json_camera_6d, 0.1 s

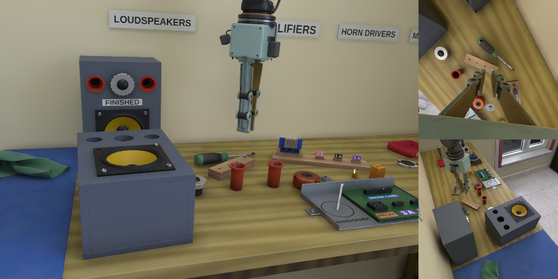R 96 -45 931, -7 96 28, 44 -23 87, 20. Camera 369, 5 -95 -31
{"arm": {"position": [0.096, -0.045, 0.931], "rotation": [-0.894, -0.184, 0.408, 0.443, -0.227, 0.867], "gripper": 0.020}}

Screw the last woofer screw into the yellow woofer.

{"arm": {"position": [0.101, -0.023, 0.952], "rotation": [-0.909, -0.178, 0.377, 0.413, -0.258, 0.873], "gripper": 0.020}}
